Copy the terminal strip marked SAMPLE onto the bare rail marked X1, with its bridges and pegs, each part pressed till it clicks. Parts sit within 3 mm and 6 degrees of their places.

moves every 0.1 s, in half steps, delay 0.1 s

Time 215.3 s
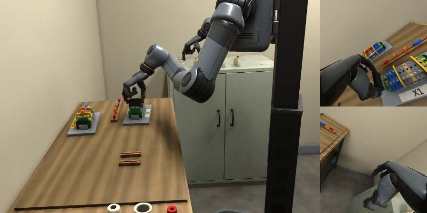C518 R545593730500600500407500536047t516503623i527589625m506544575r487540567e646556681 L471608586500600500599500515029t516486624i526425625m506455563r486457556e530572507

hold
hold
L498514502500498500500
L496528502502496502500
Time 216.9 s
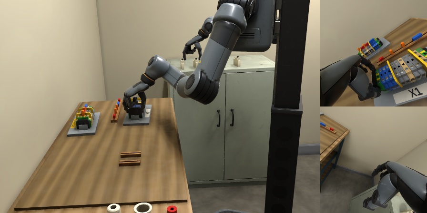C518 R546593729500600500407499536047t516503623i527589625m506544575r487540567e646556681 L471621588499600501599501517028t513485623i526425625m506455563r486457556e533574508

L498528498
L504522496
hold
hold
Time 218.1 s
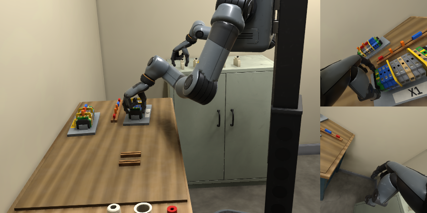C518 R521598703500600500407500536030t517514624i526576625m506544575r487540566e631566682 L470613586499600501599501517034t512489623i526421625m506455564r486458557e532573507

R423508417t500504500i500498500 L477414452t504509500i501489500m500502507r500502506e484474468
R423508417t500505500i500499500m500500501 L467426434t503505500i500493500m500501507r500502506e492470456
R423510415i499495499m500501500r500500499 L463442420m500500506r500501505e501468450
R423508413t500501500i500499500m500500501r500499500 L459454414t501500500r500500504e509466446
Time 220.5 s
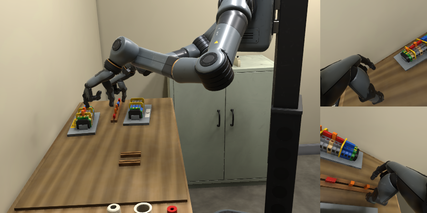C518 R448617623501600500406501535024t517518624i526574625m506544575r487540567e552565655 L444592533500600500599500516046t516497623i527411625m506456574r487460566e539554479

R494516506498500502500t500505500i500496500
R488530510496500502500
R492534508t500505500i500496500
R496528502t500504500i500496500
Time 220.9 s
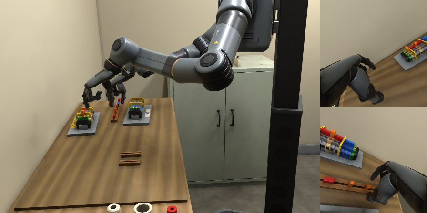C518 R446621624500600498406501535018t517522624i526571625m506544575r487540567e552565654 L444592533500600500599500516046t516497623i527411625m506456574r487460566e539554479

R500518500t500504500i500496500
Rt500504500i500496500
Rt500504500i500496500
Rt500504500i500496500
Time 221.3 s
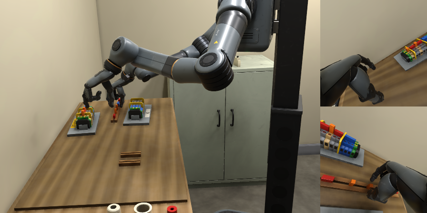C518 R446624624500600498406500535012t517527624i525566625m506544575r487540567e552566653 L444592533500600500599500516046t516497623i527411625m506456574r487460566e539554479

Rt500504500i500496500
Rt500504500i500496500
Rt500504500i500496500
Rt500505500i500496500
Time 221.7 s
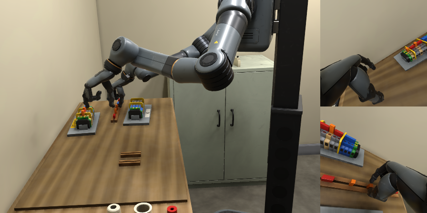C518 R446624624500600498406500535005t517531624i525561625m506544575r487540567e552566653 L444592533500600500599500516046t516497623i527411625m506456574r487460566e539554479

Rt500505500i500496500
Rt500505500i500495500
Rt500501500i500497500
Rt500504499i500497499m500500499r500500499
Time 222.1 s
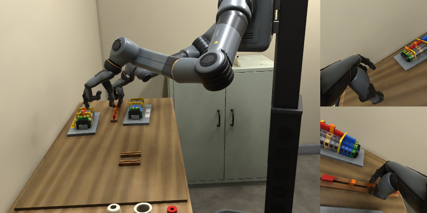C518 R446624624500600498406500535000t517535624i524558625m506544575r487540567e552566653 L444592533500600500599500516046t516497623i527411625m506456574r487460566e539554479

Rt501508497i500493497m500500497r500500497
Rt501511496i499491496
Rm500500497r500500497
Rt502510497i499490496m500500497r500500497
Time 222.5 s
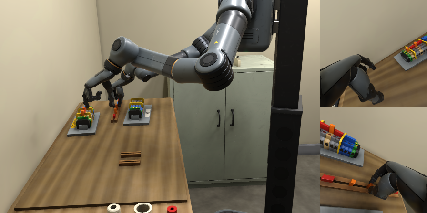C518 R446624624500600498406500535000t516537623i524557625m506544573r487540564e552566653 L444592533500600500599500516046t516497623i527411625m506456574r487460566e539554479

Rm500500497r500500497
Rm500500497r500500497
hold
R502500500t503510497m500500497r500500497
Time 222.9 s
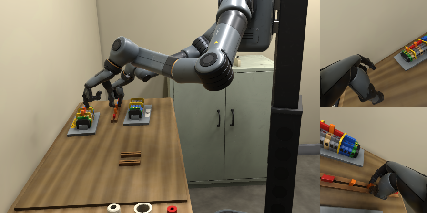C518 R446624624500600498406500535000t516537623i524557624m506544569r487540561e552566653 L444592533500600500599500516046t516497623i527411625m506456574r487460566e539554479

hold
hold
Rm500500497r500501499
hold
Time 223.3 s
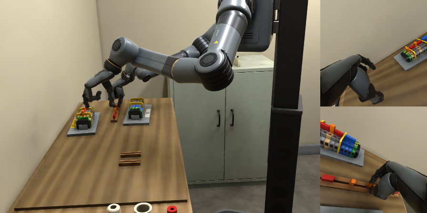C518 R446624624500600498406500535000t516537623i524557624m506544567r487540558e552566653 L444592533500600500599500516046t516497623i527411625m506456574r487460566e539554479

R502488500
R502464500m500501499r500501499
R512438500e504496528
R532418496e512496542
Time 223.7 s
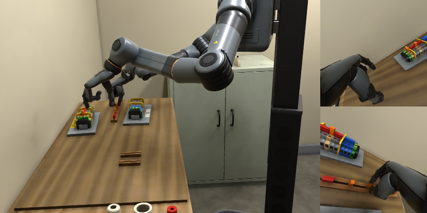C518 R447619624500600498406500535000t516537623i524557624m506544564r487541557e553565656 L444592533500600500599500516046t516497623i527411625m506456574r487460566e539554479

R558420493502502500500r500501499e528508542
R582436491502506498500e544522534
R594462489502506498500e552528527
R590484489502504498500e552528521
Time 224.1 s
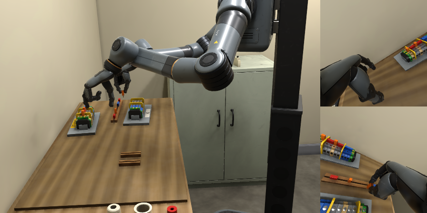C518 R460604623499600499407500538000t516537623i524557624m506545564r486542556e561569664 L444592533500600500599500516046t516497623i527411625m506456574r487460566e539554479

R566506491502504498500e540522510
R534524496
R510526498
R500514500500500498500
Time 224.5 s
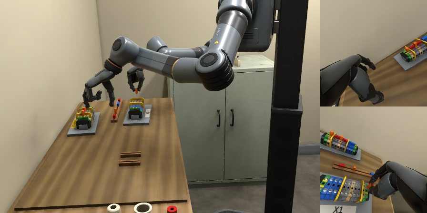C518 R472606622500600500408500540000t516537623i524557624m506545564r486542556e568572665 L444592533500600500599500516046t516497623i527411625m506456574r487460566e539554479

hold
hold
hold
hold
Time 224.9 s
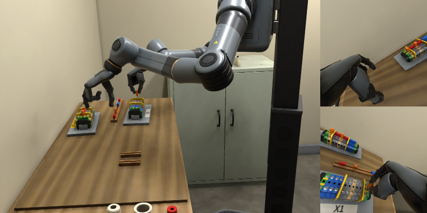C518 R472607622500600500408500540000t516537623i524557624m506545564r486542556e567572665 L444592533500600500599500516046t516497623i527411625m506456574r487460566e539554479

hold
R500500500500502502500
R502502500500504504500
R504502498502504506500
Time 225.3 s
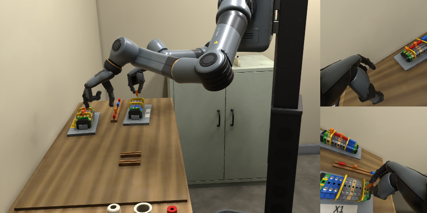C518 R472607622499600500409499541000t516537623i524557624m506545564r486542556e568573665 L444592533500600500599500516046t516497623i527411625m506456574r487460566e539554479

R502500498502504506500
R502502500502504506500
R502502500502504506500
R502502500502504506500
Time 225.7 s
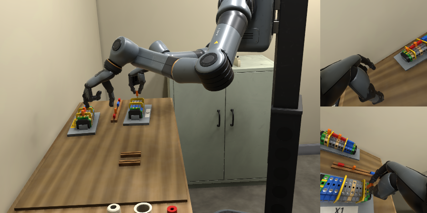C518 R472608622495600502410494544000t516537623i524557624m506545564r486542556e569574665 L444592533500600500599500516046t516497623i527411625m506456574r487460566e539554479

R502502500502504506500t504510497
R502502498500504506500
R502502498500504504500
R502504500502502504500
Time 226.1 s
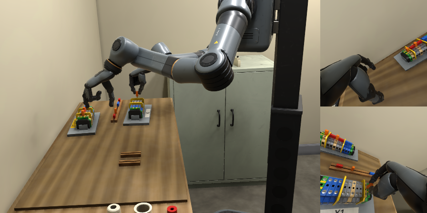C518 R472608621491600502412491546000t517536623i524557624m506545564r486542556e570574664 L444592533500600500599500516046t516497623i527411625m506456574r487460566e539554479

R500506500502502504500
R500510500
R500510500500498500500
R500506502500490500500
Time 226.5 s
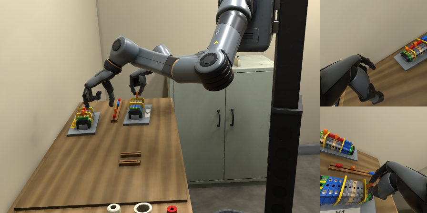C518 R472610621489599503412489546000t517536623i524557624m506545564r486542556e571575664 L444592533500600500599500516046t516497623i527411625m506456574r487460566e539554479

R500502502500482500500
R500500500500484500500
hold
R500500500
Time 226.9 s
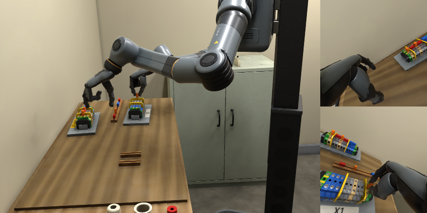C518 R472610622489599502408489538000t517536623i524557624m506545564r486542556e572574667 L444592533500600500599500516046t516497623i527411625m506456574r487460566e539554479

hold
R500500500
hold
hold
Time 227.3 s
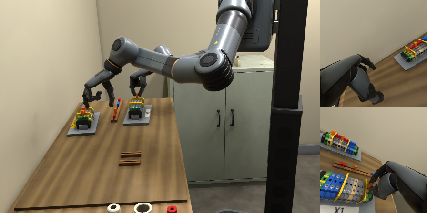C518 R472610622489599502408489538000t517536623i524557624m506545564r486542556e572574667 L444592533500600500599500516046t516497623i527411625m506456574r487460566e539554479

R500502500500486500500
R498502500500476500500
R500502502500482500500
hold
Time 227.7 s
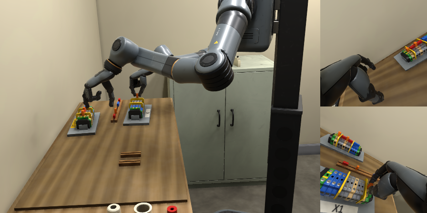C518 R472611622489599501405489527000t517536623i524557624m506545564r486542556e573573670 L444592533500600500599500516046t516497623i527411625m506456574r487460566e539554479

hold
hold
R502502500t501505498i500495498
R506504498t500501500i500499500
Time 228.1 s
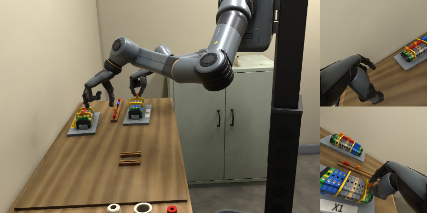C518 R472611622489599501404489527000t517536623i524557624m506545564r486542556e573573670 L444592533500600500599500516046t516497623i527411625m506456574r487460566e539554479

R510504498t500499500i500501500
R510502498t500498500i500502500e504498508
R512502496t500497500i500501499
R512500494t500496500i500500499
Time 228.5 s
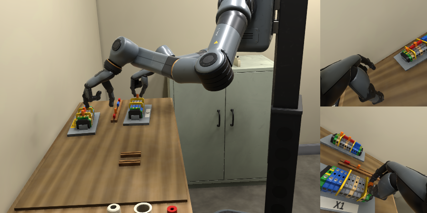C518 R474611621488599501404488527003t517534623i525562625m506545564r486542556e574573671 L444592533500600500599500516046t516497623i527411625m506456574r487460566e539554479

R510500496t500492500i500505499m500499504r500499504
R508500496t500493500i501504499m500499507r500499505
R502500498t500494500i501503499m500498508r500499505
R494498498m500500506r500499506
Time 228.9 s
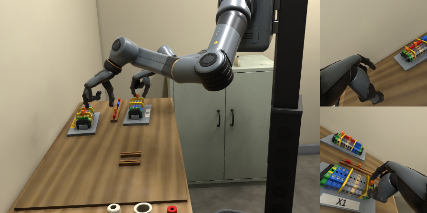C518 R475611621489599501404489527013t517527623i526570625m506543570r487541561e575573671 L444592533500600500599500516046t516497623i527411625m506456574r487460566e539554479

R488492500m500500504r500499505
R490486500i500498500m500501503r500499504
R494480500r500500502
R500478500500498500500
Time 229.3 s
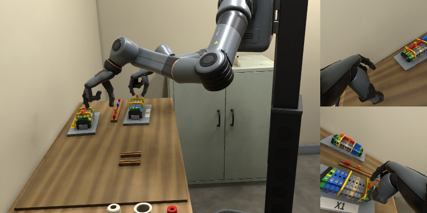C518 R473609621489599501404489527014t517526623i525568624m506544574r487540566e573573671 L444592533500600500599500516046t516497623i527411625m506456574r487460566e539554479

R510484502r500500501
R518492502
R520498500
R518500498
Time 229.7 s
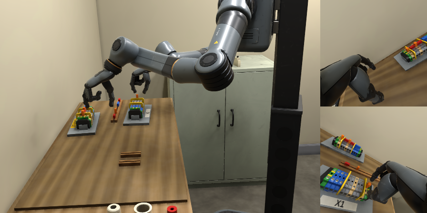C518 R476607621489599501404489526014t517526623i525568624m506544575r487540567e575573672 L444592533500600500599500516046t516497623i527411625m506456574r487460566e539554479

R512506500
R504510500
R500512500
R500512500
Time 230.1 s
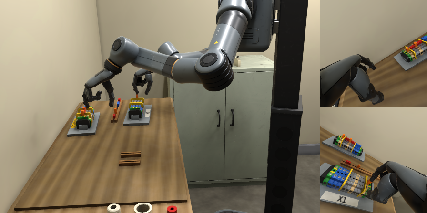C518 R477608621489599501404489527014t517526623i525568624m506544575r487540567e576574672 L444592533500600500599500516046t516497623i527411625m506456574r487460566e539554479

R502512500
R504518500
R506522500i500500501
R506526500
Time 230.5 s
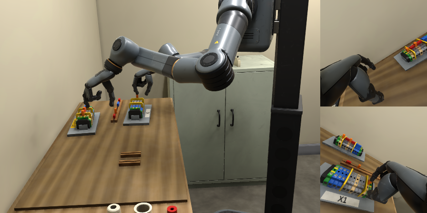C518 R478609621487599501405487527014t517526623i525568624m506544575r487540567e577574672 L445592533499600500599501516046t516497623i527411625m506456574r487460566e539554479

R504526500
hold
hold
R504524500t500496500i500502500
R504518498t500491500i501509500
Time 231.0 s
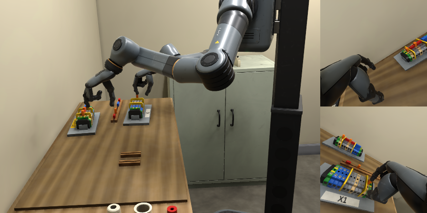C518 R478609621485599501405486527014t517525623i525568625m506544575r487540567e578574672 L445592533499600500599501516046t516497623i527411625m506456574r487460566e539554479

R500506486500498492500t500486500i502516500
R494492470500498490500t500483500i502523500e474494488
R485488446500494490500i502522499e456492472
R479490424500492490500i501507500e446494455
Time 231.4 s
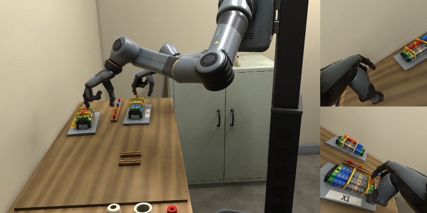C518 R477608616490599501404490526039t517510624i527588625m506544575r487540567e573574669 L444592533500600500599500516046t516497623i527411625m506456574r487460566e539554479

R479500412500490490500i500497500e445496443
R479508410500490490500e449492439
R481518418500492492500e457492442
R483528428500492492500e467492446
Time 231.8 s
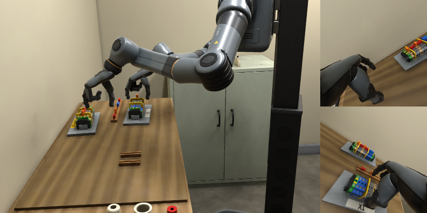C518 R473609598497600500402497519045t517505623i527589625m506544575r487540567e562572656 L444592533500600500599501517046t516497623i527411625m506456574r487460566e539554479

R487532452i500499500e480496462
R494530474498498498500
R500520492
hold
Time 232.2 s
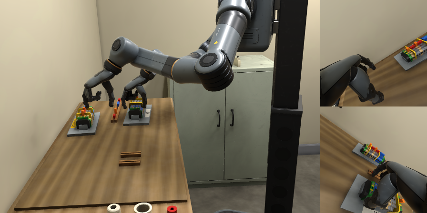C518 R471615588501600500401501516044t517505623i527588625m506544575r487540567e559572650 L444592533500600500599500516046t516497623i527411625m506456574r487460566e539554479

R500500502
hold
hold
R500500500
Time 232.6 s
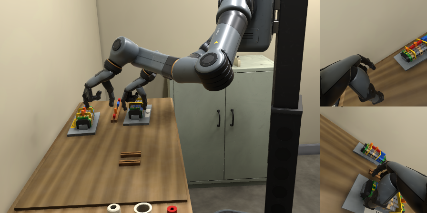C518 R471616589500600500401500516044t517505623i527588625m506544575r487540567e559572650 L444592533500600500599500516046t516497623i527411625m506456574r487460566e539554479

R500502500
R500510500
R500520500
R498524502
R498522502498500502500
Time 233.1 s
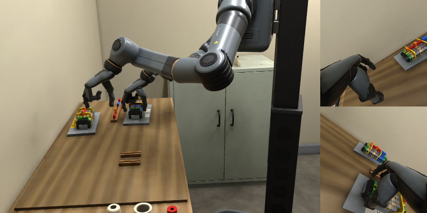C518 R471618589500600500401500516044t517505623i527588625m506544575r487540567e559572650 L444592533500600500599500516046t516497623i527411625m506456574r487460566e539554479

R498512500
hold
hold
hold
Rt500504500i500494500
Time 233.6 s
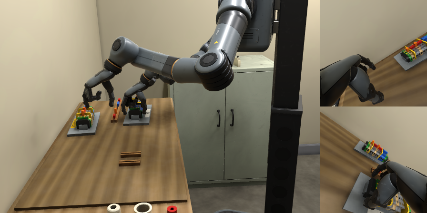C518 R470621589500600499401500516044t517505623i527587625m506544575r487540567e560572650 L444592533500600500599500516046t516497623i527411625m506456574r487460566e539554479

hold
Rt500504500i500494500
Rt500503500i500495500
Rt500503500i500495500
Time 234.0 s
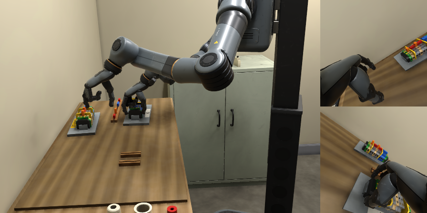C518 R470621589500600499401500516037t517509623i527581625m506544575r487540567e560572650 L444592533500600500599500516046t516497623i527411625m506456574r487460566e539554479

Rt500503500i500495500
Rt500503500i500495500
Rt500499500i500496500
Rt500503500
